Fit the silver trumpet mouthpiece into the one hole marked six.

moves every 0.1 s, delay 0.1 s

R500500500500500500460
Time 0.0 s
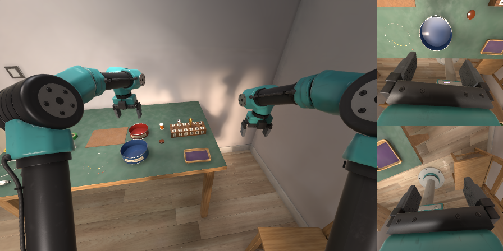C537 R579618392501600501600499500094 L427609413500600500600500499094

R495501504501500500460
R487501510502499500462
R477502518503499500500
R469504524505499500500
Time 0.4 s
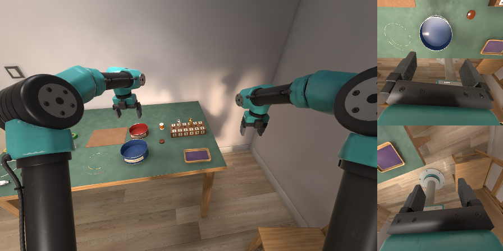C537 R575618395500600503600500500067 L427608413500600500600500499094

R463505529506498501500
R460504532506498501500
R458504533507498500500
R457504533507498500500
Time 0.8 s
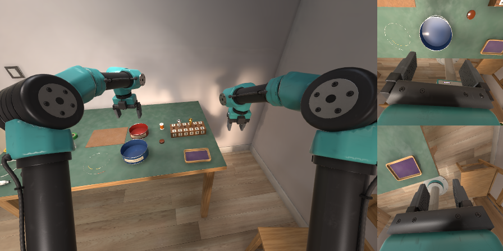C537 R558620408499599511600500503052 L427609413500600500600500499094

R456505534507497501500
R457505534507497501500
R458504533507498501500
R457504533507498501500
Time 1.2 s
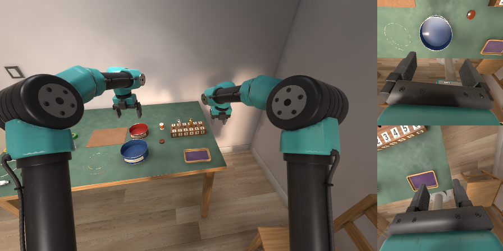C537 R539622422498598521600501507052 L427608413500600500600500499094

R457505534507498501500
R457505535507498501500
R458504534507498500500
R457504533508498500500
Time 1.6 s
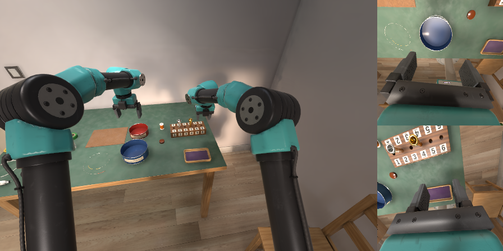C537 R520624437496595530600501510052 L427608413500600500600500499094

R457505533508498501500
R458506533507497501500
R458510534507497501500
R460515532507498501500
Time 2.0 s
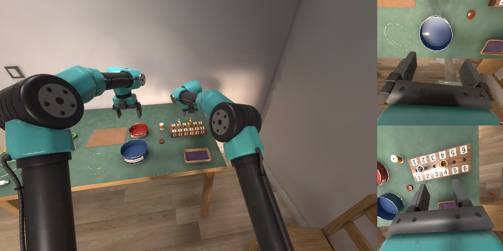C537 R500626451494592540599501514052 L427609413500600500600500499094

R466521527507498500500
R475526521506498500500
R485525513504499501500
R493522506503500500500
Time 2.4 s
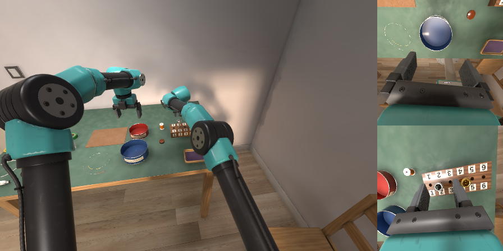C537 R487636462492588547599500516052 L427608413500600500600500499094

R499514502502500500500
R500509501
R501503500
hold
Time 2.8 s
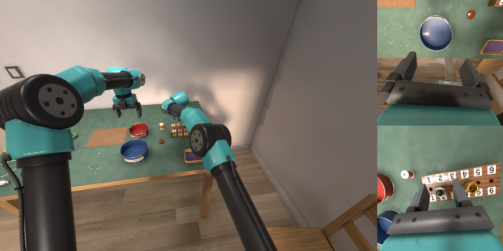C537 R486641463492587549599500516052 L427609413500600500600500499094

hold
R500501500
hold
hold
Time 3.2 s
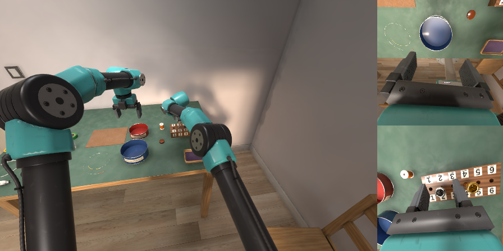C537 R486641462492587549599500516052 L427608413500600500600500499094

R499506499
R498513499
R498518499
R499519499
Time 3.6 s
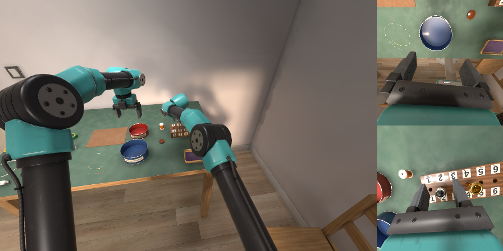C537 R485645462492587549599500516052 L427608413500600500600500499094

R499516500
R500511500
R500505500
hold
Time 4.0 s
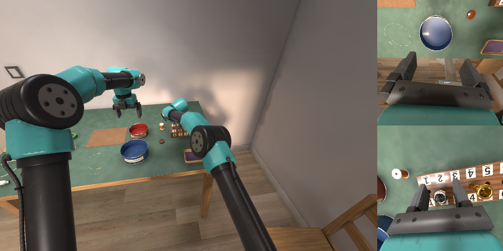C537 R485651462492587549599500516052 L427608413500600500600500499094

R500500500500500500460
R500500500500500500460
R500500500500500500460
R500500500500500500462
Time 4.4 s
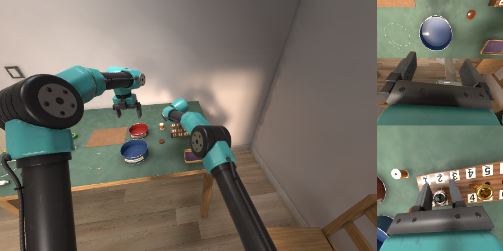C537 R485651462492587549599500516033 L427608413500600500600500499094

hold
hold
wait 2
R500493500
R500485500
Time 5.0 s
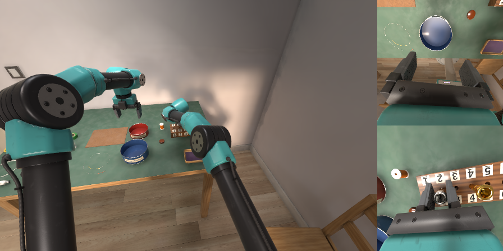C537 R485651462492587549599500516026 L427609413500600500600500499094

R499474500
R501467500
R506459501
R514457502
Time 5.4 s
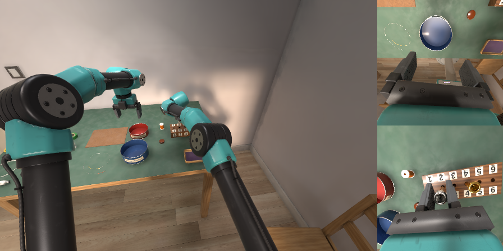C537 R486639462492587549599500516026 L427609413500600500600500499094

R527465504
R539475507
R546488508
R548497507
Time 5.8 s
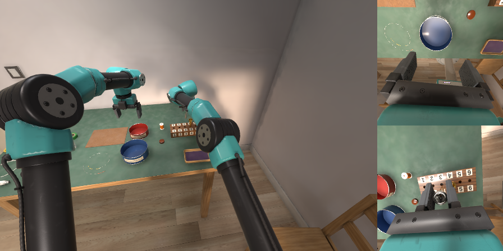C537 R499625465492587549599500516026 L427609413500600500600500499094

R548506507
R543513507
R532522505
R521528503
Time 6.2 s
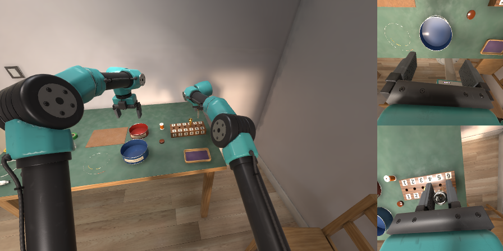C537 R518629468492587549599500516026 L427609413500600500600500499094

R510526501
R504519500
R501510500
R500506500
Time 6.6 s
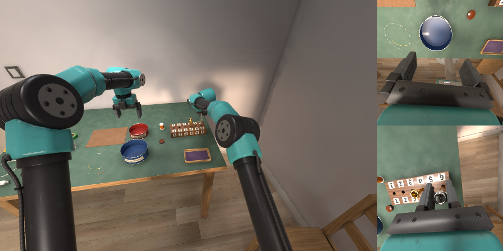C537 R522639468492587549599500516026 L427609413500600500600500499094

R500502500
hold
hold
hold
R500504500
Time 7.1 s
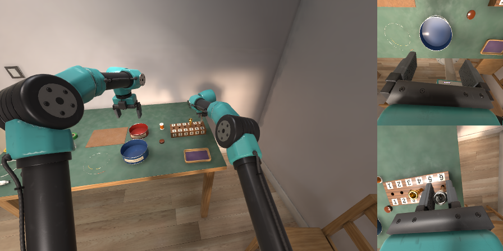C537 R522640468492587549599500516026 L427609413500600500600500499094

R500508501
R500511501
R500510500
R500512500
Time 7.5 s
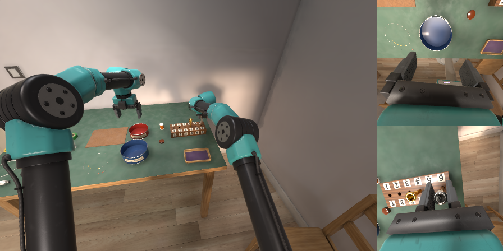C537 R522644469492587549599500516026 L427608413500600500600500499094

R500514500
R500513500
R500511499
R500508500
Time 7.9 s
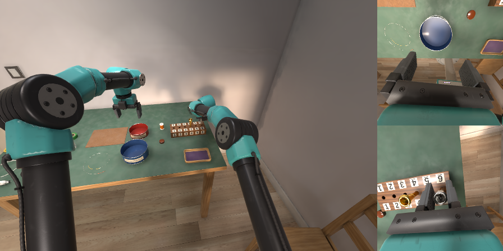C537 R523650469492587549599500516026 L427609413500600500600500499094

R500505500
hold
hold
R500502500500500500526
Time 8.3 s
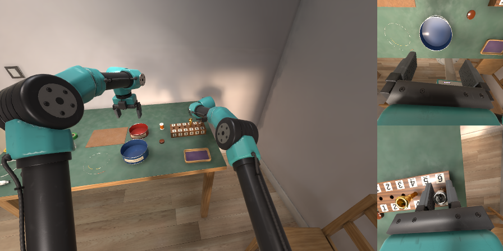C537 R522651469492587549599500516026 L427608413500600500600500499094

hold
hold
hold
hold
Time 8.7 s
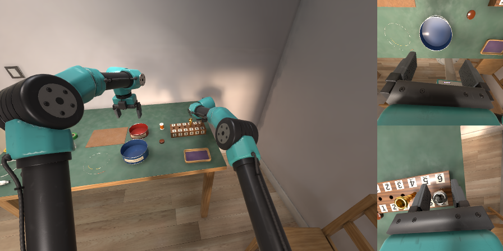C537 R522652469492587549599500516050 L427608413500600500600500499094

hold
R500498499
R501493496
R501485492
R502475487
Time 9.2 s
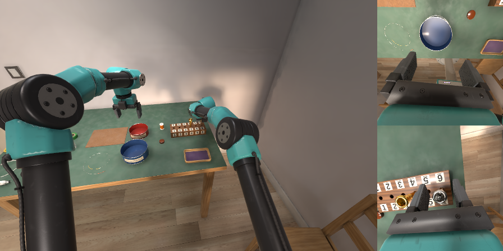C537 R523651468492587549599500516052 L427609413500600500600500499094

R503468482
R503464480
R503466480
R503473484
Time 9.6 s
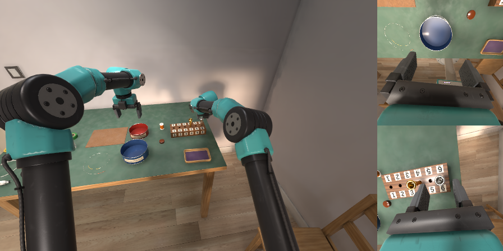C537 R524638461492586550599500517052 L427609413500600500600500499094

R502482490
R500491495
hold
R500500500
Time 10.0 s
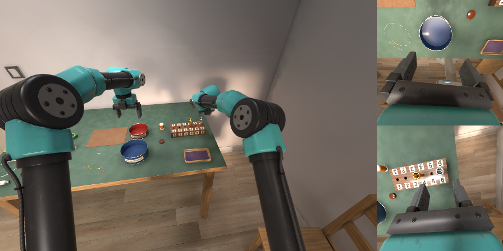C537 R525629456492587549599500517052 L427608413500600500600500499094

hold
hold
hold
hold
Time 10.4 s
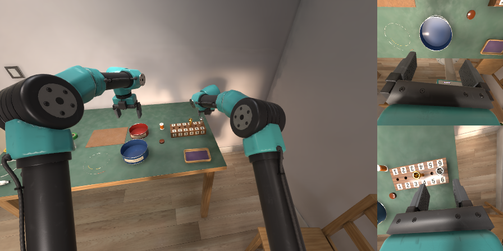C537 R525629456492587549599500516052 L427608413500600500600500499094

hold
hold
hold
hold
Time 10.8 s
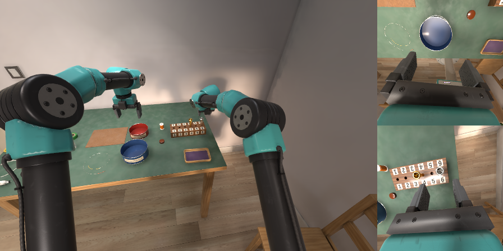C537 R525629456492587549599500516052 L427608413500600500600500499094

done
